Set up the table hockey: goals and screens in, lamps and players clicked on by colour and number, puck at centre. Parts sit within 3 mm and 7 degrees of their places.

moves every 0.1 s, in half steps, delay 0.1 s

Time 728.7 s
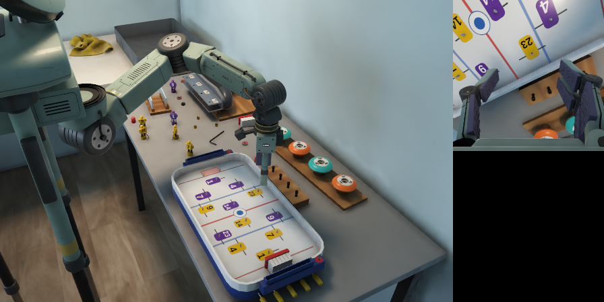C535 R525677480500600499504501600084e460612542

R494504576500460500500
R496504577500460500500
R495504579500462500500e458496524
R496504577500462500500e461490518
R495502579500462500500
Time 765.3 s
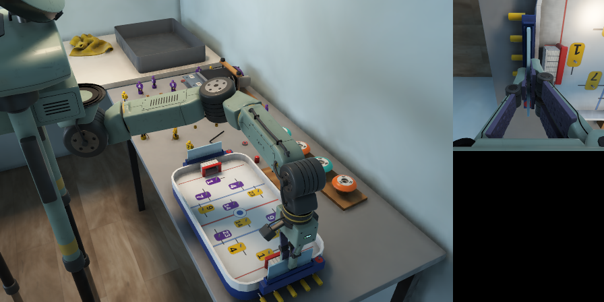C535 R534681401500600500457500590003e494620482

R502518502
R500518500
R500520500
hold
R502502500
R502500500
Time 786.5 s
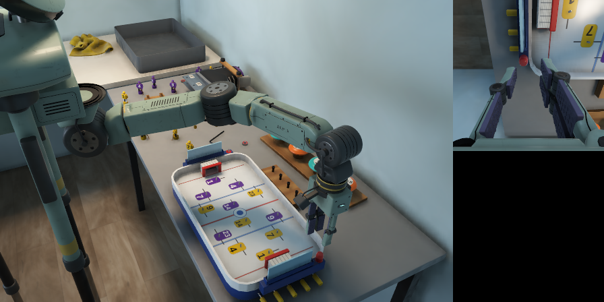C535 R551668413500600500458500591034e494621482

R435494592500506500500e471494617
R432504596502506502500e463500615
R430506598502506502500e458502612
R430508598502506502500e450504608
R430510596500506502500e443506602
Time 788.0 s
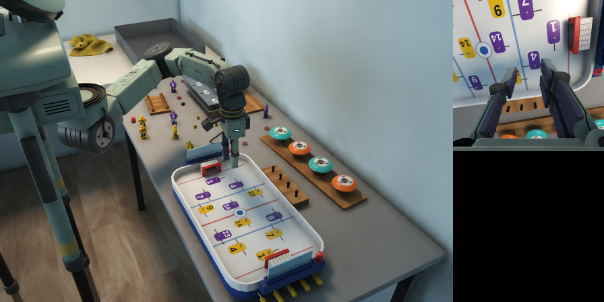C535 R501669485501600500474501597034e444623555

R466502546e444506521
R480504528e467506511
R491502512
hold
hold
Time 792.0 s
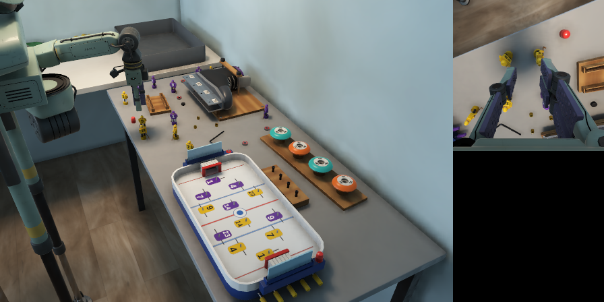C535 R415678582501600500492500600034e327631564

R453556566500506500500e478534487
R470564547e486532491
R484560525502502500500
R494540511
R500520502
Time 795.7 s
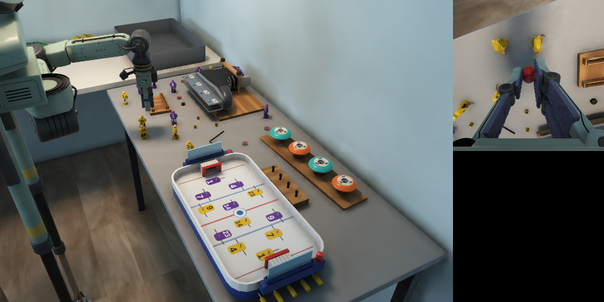C535 R427679580499600500486499599016e338630570

R591476429500490498500
R590476431500490498500e593474524
R590476431498490500500e598470519
R590478431498488500500e602468512
R591478429500488498500
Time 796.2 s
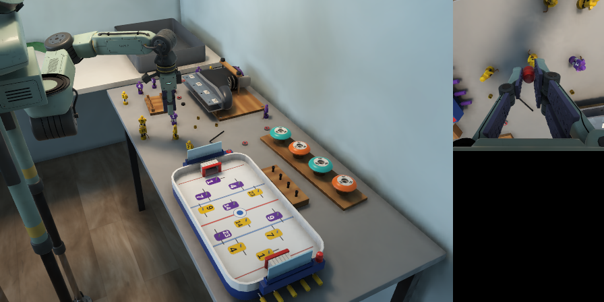C535 R450673562499600500476500597016e362623577

R591476429500490498500
R588476431500490498500
R592476432498490500500e608472484
R590478431500488500500e605470476
R593480430500488498500e605474469
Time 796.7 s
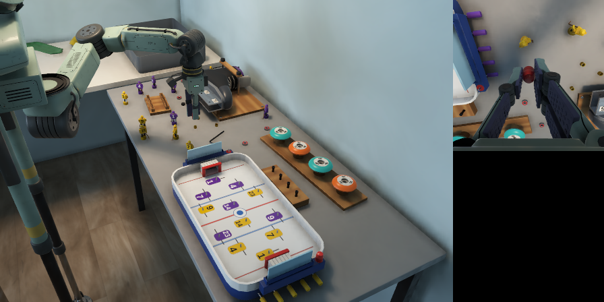C535 R474667544499600500467500594016e390616576

R591488429500490498500e601486466
R586508434498492498500e595498465
R576534443500492498500e580512470
R556556459500494498500e560524480
R529572478e532534495
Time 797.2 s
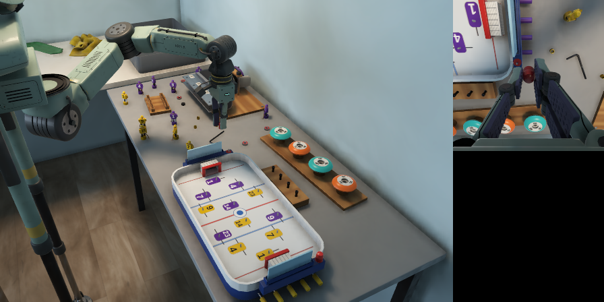C535 R496667526499600500458500591016e416613567

R509574494e511536504
R502558500e501526506
R500532502e499514504
hold
hold
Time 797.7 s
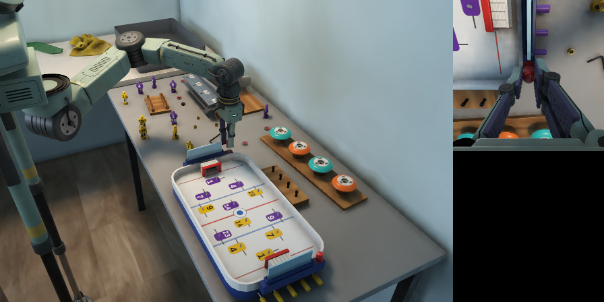C535 R500681523500600500457500591016e421620567

R500500500
hold
R500502500
R500508500
R500512500
R502512500
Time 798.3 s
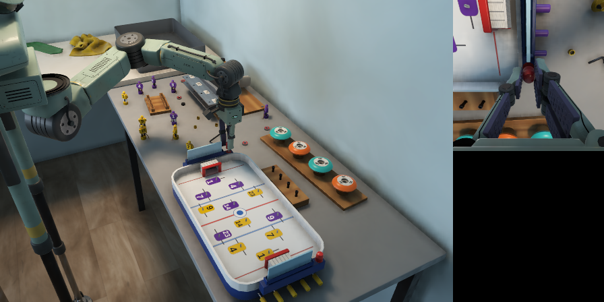C535 R500683523500600500457500591016e421621567

R500510500
R500510500
R500512500
R500512500
R500512500
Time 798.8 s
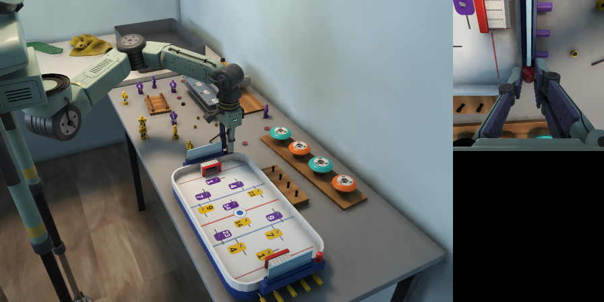C535 R500686523500600500458500591016e421622567

R500514500
R500518500
R500524500
R502502500
R502498500
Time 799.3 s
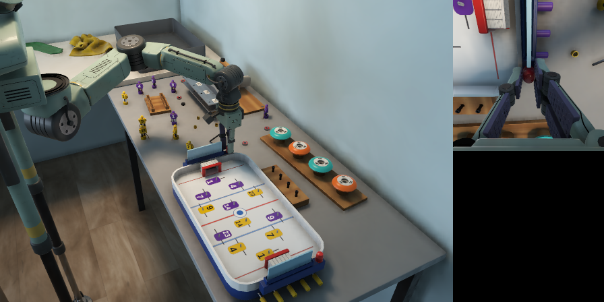C535 R500686523500600500458500591016e421623567

hold
hold
hold
hold
R502496500500500500514
hold
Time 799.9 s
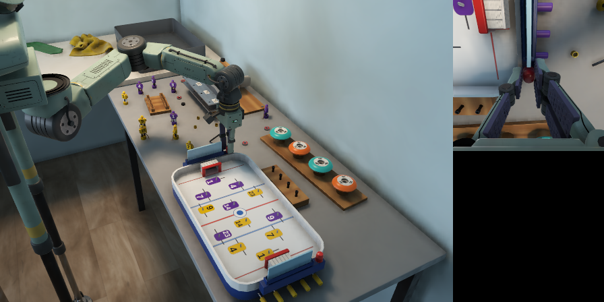C535 R500686523500600500458500591016e422623567

hold
hold
R498498500
R498482500
R500460500
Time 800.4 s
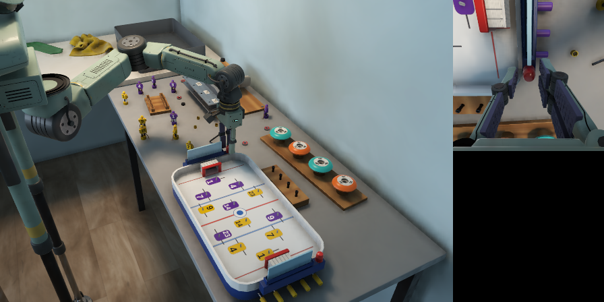C535 R500686523500600500458500591030e422623567

R500432502e495466495
R495416505500500500504e491458494
R480426524500504500500e472464504
R463448547500508500500e451478518
R446478570500514500500e430496530
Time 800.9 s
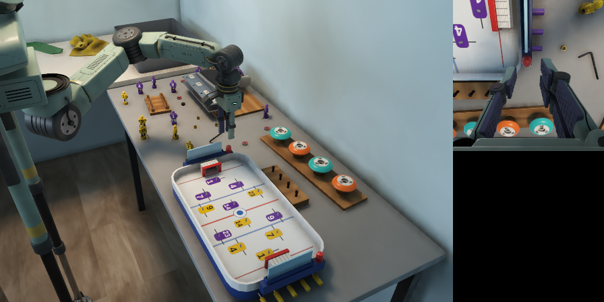C535 R499670525500600500458500591034e419615567

R437502583500518500500e416510537
R433520586500520500500e415522535
R432526588500520500500e411524532
R432528588500518502500e415526525
R432528590500518502500e414526520
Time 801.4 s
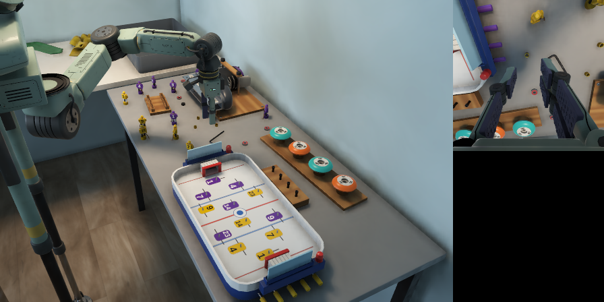C535 R481670548501600500475500597034e393619577

R433528586500520502500e417526515
R433528586502520500500e420526510
R433528586502518500500e421524506
R433528586500518500500e426522501
R432526588500520500500
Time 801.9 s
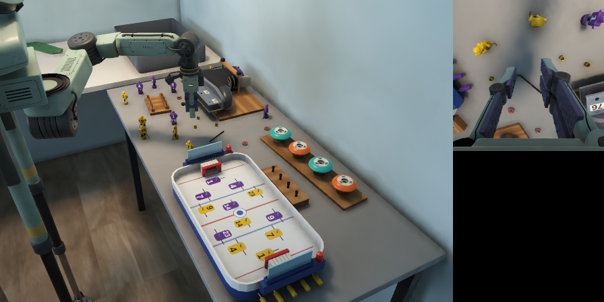C535 R466677568501600500490500599034e376625579

R434526586502520500500
R440524579502516500500
R447522568500512502500e456512495
R460516551500508502500
R475510531502504500500
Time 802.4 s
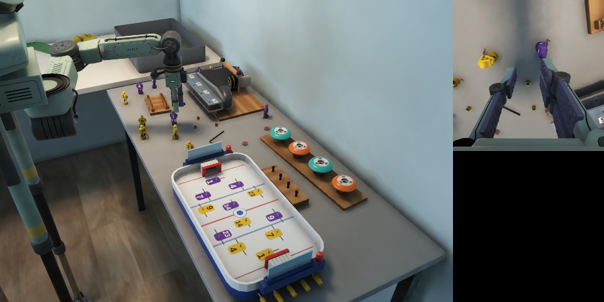C535 R450684589501600499505501600034e360631578

R486506516
hold
hold
hold
R500514502
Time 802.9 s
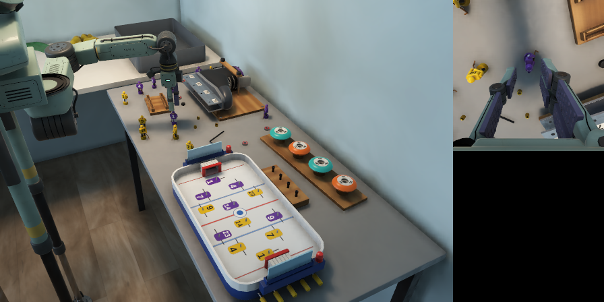C535 R446685593500600500507500600034e357632577

R500530502500502500500
R500540500
R500540500500502500500
R500530500e502506500
R500520500e500502500
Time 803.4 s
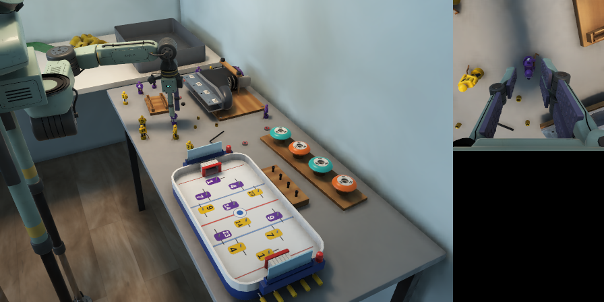C535 R446692594500600500508500600034e357636578

hold
hold
hold
R500500500500500500466
hold
hold
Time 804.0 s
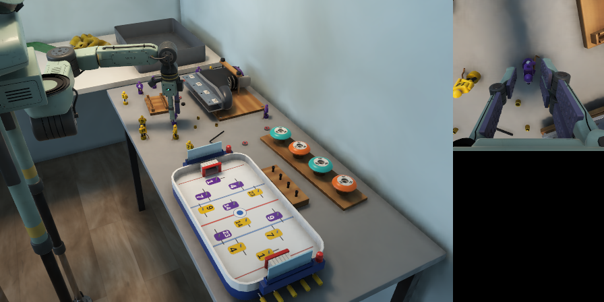C535 R446694594500600500508500600033e357636578

hold
hold
hold
hold
hold
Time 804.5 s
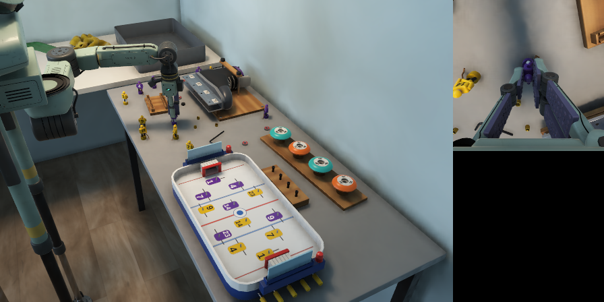C535 R446694594500600500508500600013e357636578

hold
hold
R500488498
R500468498
R505444487
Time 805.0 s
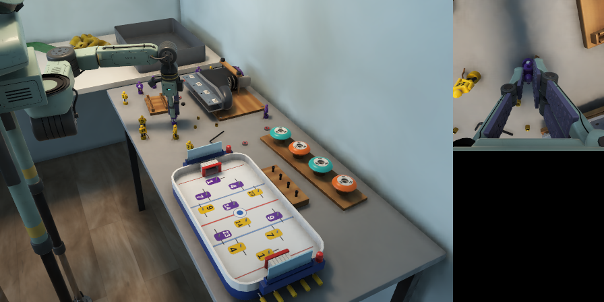C535 R446694594500600500508500600012e357636578

R515424470
R526420446e522454501
R534432426e535454501
R540448410e538464502
R544462401e546474504
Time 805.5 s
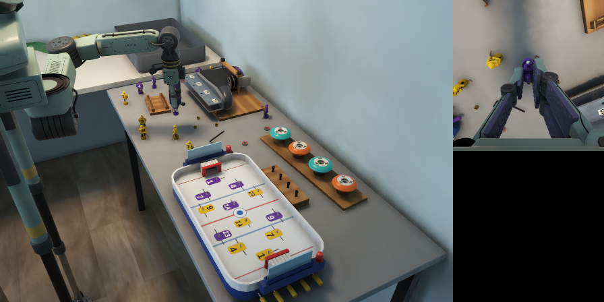C535 R451677583500600501508499600012e361626578

R547472397e554476503
R547478396e561478503
R547478397e566478500
R547478397e570476497
R547478396e577474492
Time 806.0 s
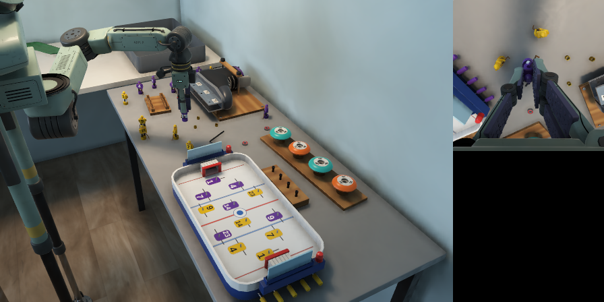C535 R462669557500600501508499600012e375620578

R547478397e578474488
R547478397e581474485
R547478397e584474479
R547478397e585474473
R547480396e589474466
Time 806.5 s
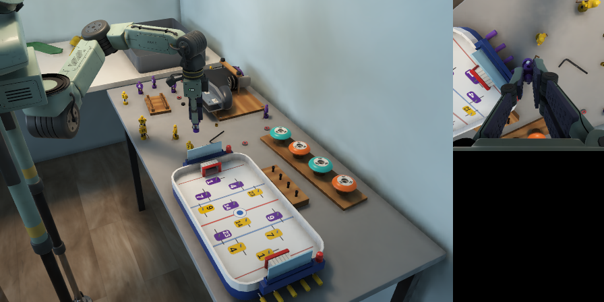C535 R474663530500600501508499600012e396612574

R547488396e590478462
R547500396e589484458
R546520399e587494457
R541544413e576508461
R530564437e559524474
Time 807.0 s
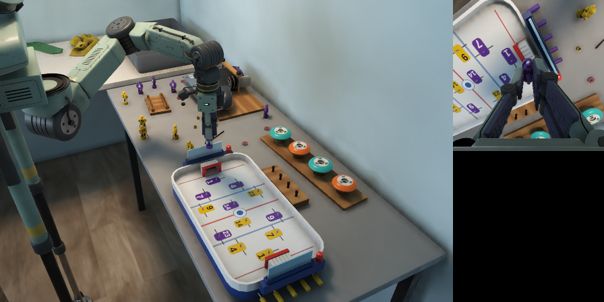C535 R486662503500600501508499600012e420607563

R516578463e537534490
R507574485e518534502
R501554496e507526506
R500532500e501514504
R500514502
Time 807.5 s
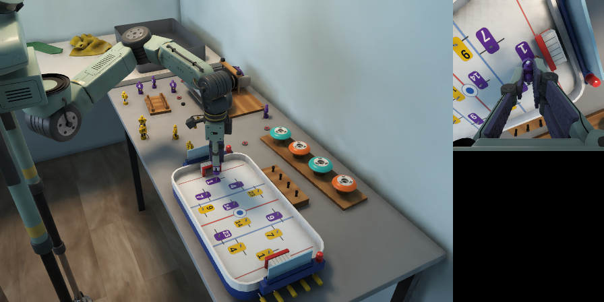C535 R490678494500600500508500600012e429614560

hold
hold
hold
R500502500
R502506500
R502510500
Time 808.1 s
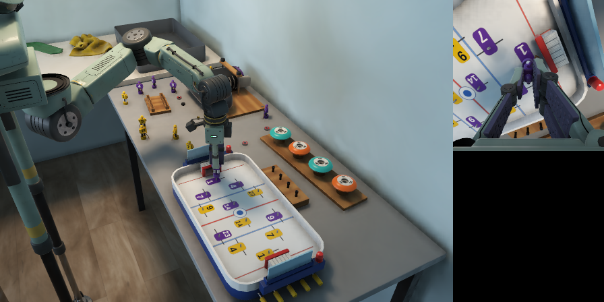C535 R490680494500600500508500600012e429615560

R500512500
R500512500
R500512500
R500512500
R502514500
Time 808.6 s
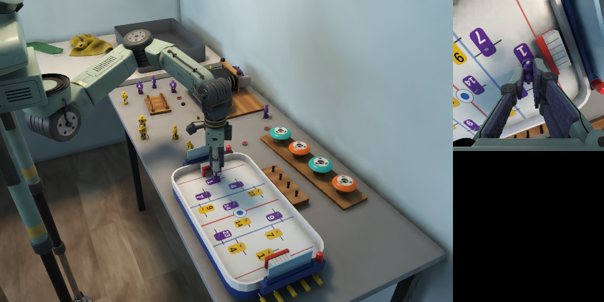C535 R490683494500600500508500600012e429616560

R502514500
R502512500
R502516500
R502522500
R502502500
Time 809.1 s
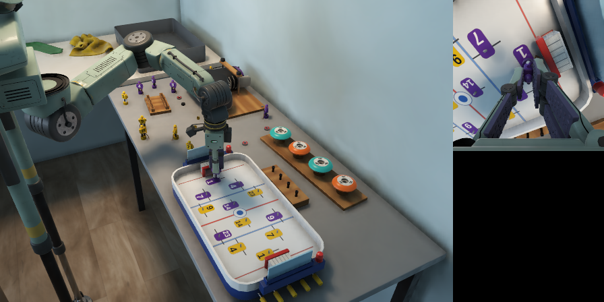C535 R490684494500600501508499600012e430617561

R502500500
hold
hold
hold
hold
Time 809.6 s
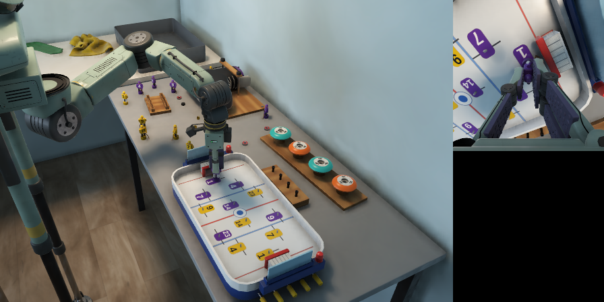C535 R490684494500600501508499600012e430617561

R502498500498500500514
hold
R502498500
hold
hold
hold
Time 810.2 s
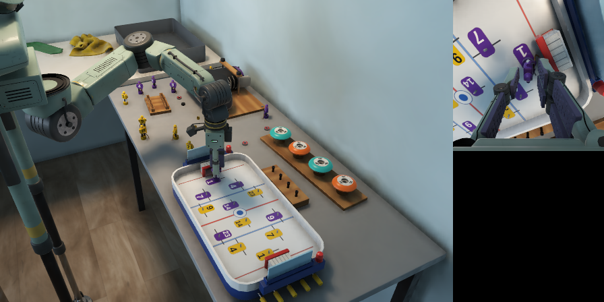C535 R490684494500600500508500600026e430617561

R500496500
R500480500
R500458502
R499432504e491466494
R496412509500502500508e485458495
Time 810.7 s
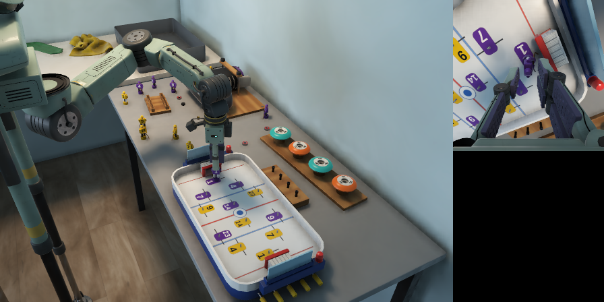C535 R490678494500600500508500600026e429616561

R489406522500510500500e475460503
R479418539500518502500e462474514
R469450559500520502500e449492528
R461484576500522500500e434510541
R455522585500522500500e426530548
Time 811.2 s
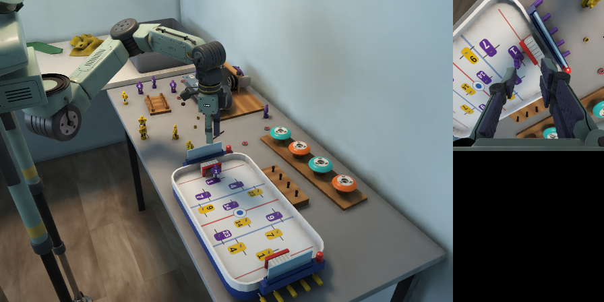C535 R485660504500600500520500598034e421608563

R455544586500524500500e425540545
R456558583500524502500
R459562579502524502500
R459564579502522500500
R459564579500522500500e425544525
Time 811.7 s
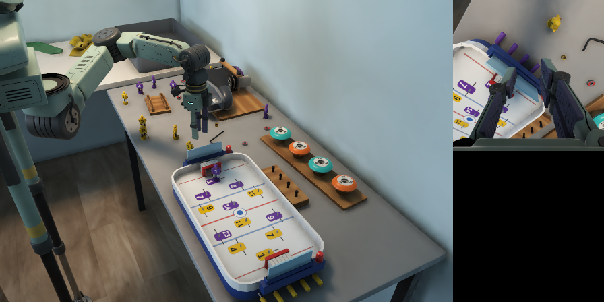C535 R474672525500600499540501592034e402619575

R463556570500520500500
R469548559500516500500
R477534542502510500500
R485524530
R493510513
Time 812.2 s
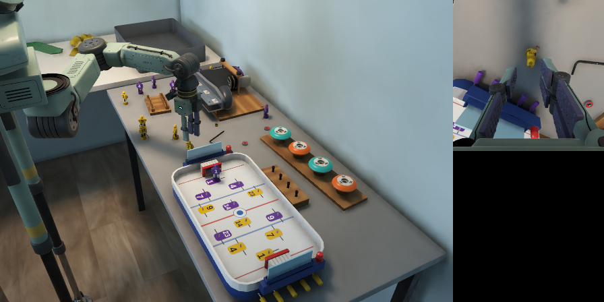C535 R466685541500600499552500585034e385629579

R497504503500500500500
hold
hold
R500514500500498502500
R500530500500496502500
R500540500e500514502
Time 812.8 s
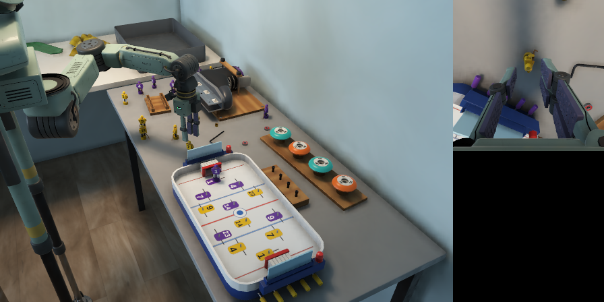C535 R466686541500600499552501585034e384630579

R500538500e498512502
R498530500
R500518500
R500508500
hold
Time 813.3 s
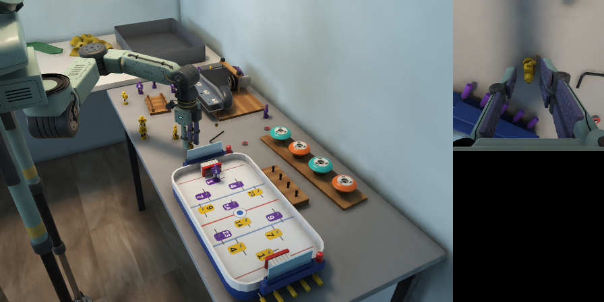C535 R466694541499600499551501586034e384634580

hold
R500500500500500498466
hold
hold
hold
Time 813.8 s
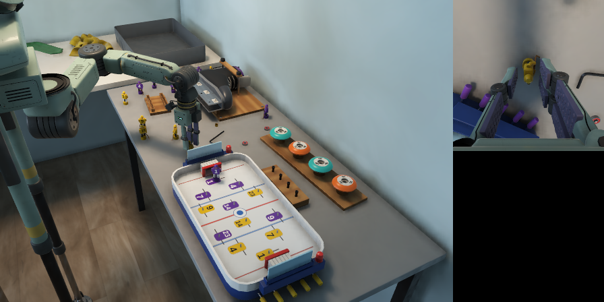C535 R466695541500600499551501586025e384634580

hold
hold
hold
hold
R500496500
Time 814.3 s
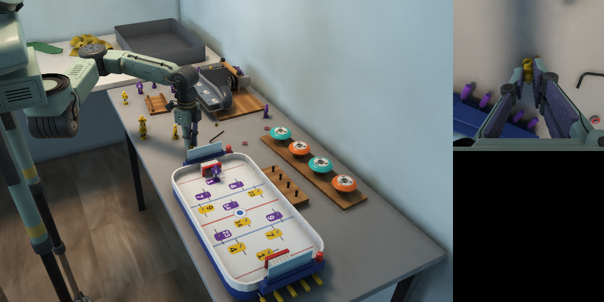C535 R466695541500600499551501586012e384634580

R500478500
R502456498
R506428493
R511406486e520446492
R521398468
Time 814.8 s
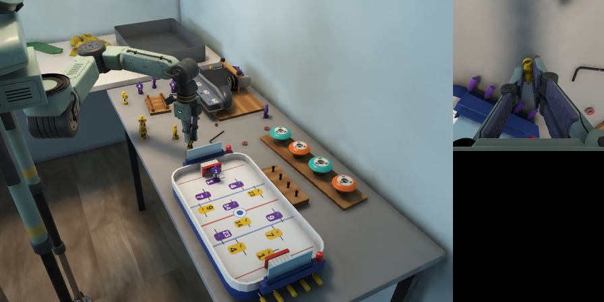C535 R466684540501600499551500586012e385627579

R533404450
R545426432
R554446420e590456472
R560470409e597464466
R564488403500500500500e599474460
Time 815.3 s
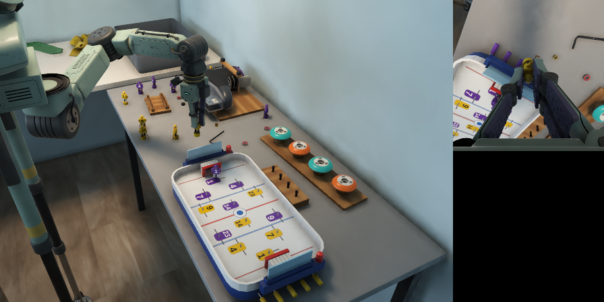C535 R477664524500600500551500586012e405615573

R564502403e599486456
R564506401e599490450
R564506401e594494444
R562508403e589496439
R562510403e586498434
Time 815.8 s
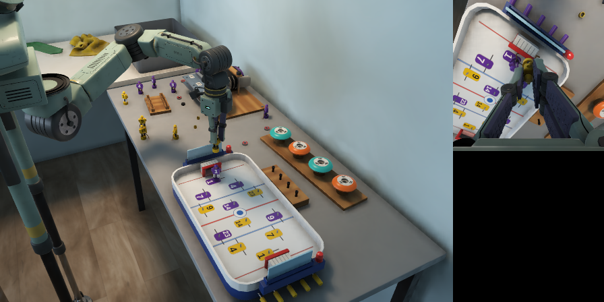C535 R492664501499600500551501586012e426612562

R564510401e583500428
R563508405e578504423
R566508404e575506418
R564508403e568506412
R564508403e563508407
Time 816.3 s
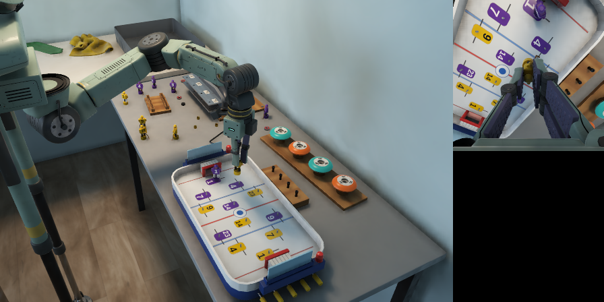C535 R508666476499600500551501586012e447613542

R564508403e558512402
R565512406e553514397
R563518405e545516393
R560526409
R551540423
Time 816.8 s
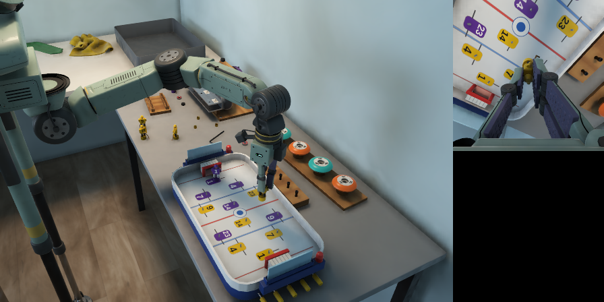C535 R526669448499600500551501586012e464617509

R538552447
R523552470
R510540490
R504522499
hold
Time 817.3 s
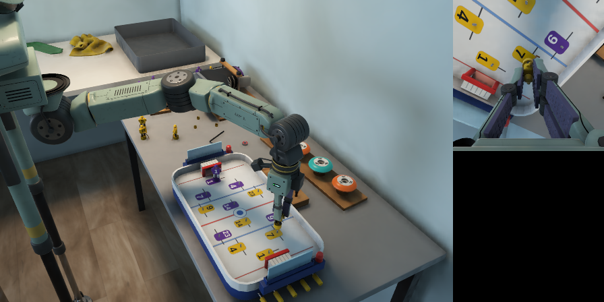C535 R532679438499600500551500586012e467623500

hold
hold
R500502502
R502506500
R502510500
R502512498
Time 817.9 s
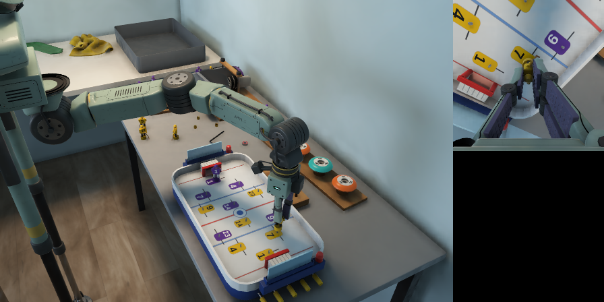C535 R533681438500600500551501586012e467624500

R500512500e500498500
R500512500
R500514500
R502514500
R502514500
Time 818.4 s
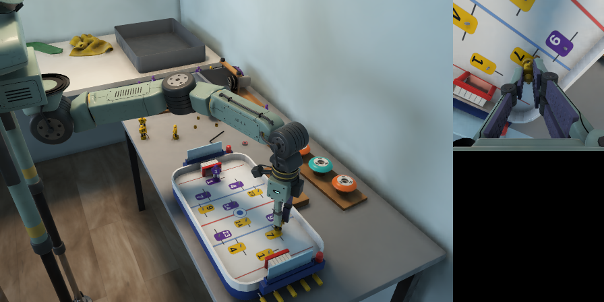C535 R532684438499600500551501586012e467625500

R502512500
R502518500
R502520500
R502524500
R502502500
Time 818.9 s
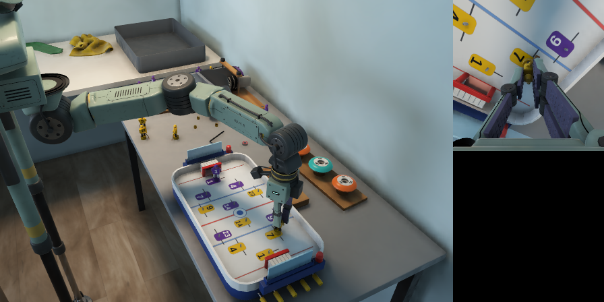C535 R532685438500600499551501586012e467626500

R502500498
hold
hold
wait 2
R500500500
hold
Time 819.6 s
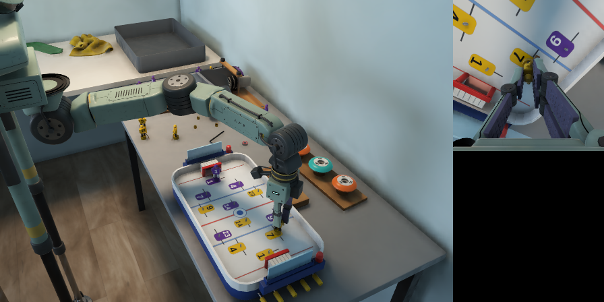C535 R532685438500600499551501586012e467626501

hold
hold
R500500500500500500500
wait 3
R500500500500500500514
hold
hold
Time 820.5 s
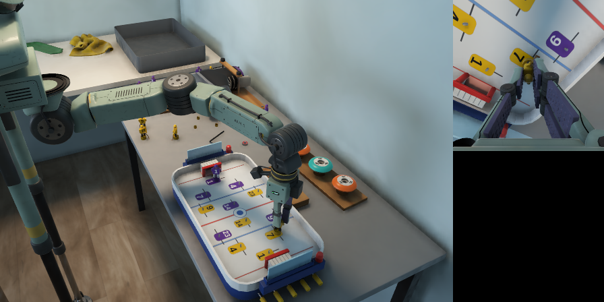C535 R532685438500600499551500586016e467626501

hold
R500498500
R500480500
R502458500
R500430502
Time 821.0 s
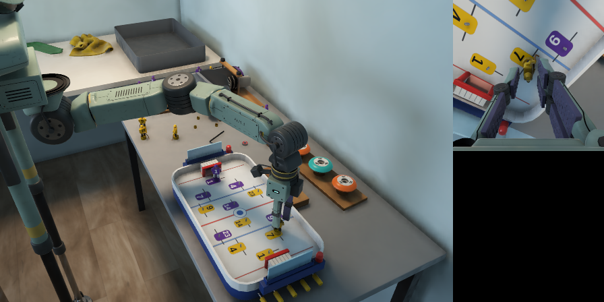C535 R532682438500600499551501586026e467625501

R496410507500500500508e493452492
R487402522502506500500
R476402538502512500500
R463420560500516500500
R453444576500518502500e469466587
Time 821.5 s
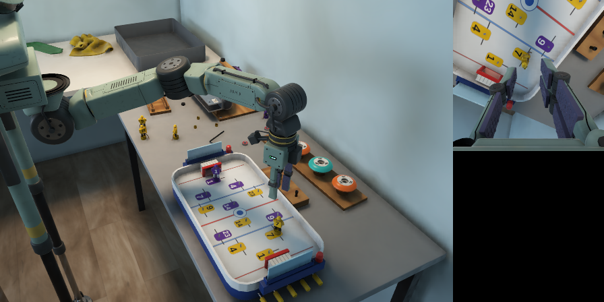C535 R528657445501600500557500582034e463613507

R444474588500518502500e464478601
R441496592500520502500e459492606
R441514596500520502500e455504607
R441524596500520502500e449510604
R439528593502520502500e447514597
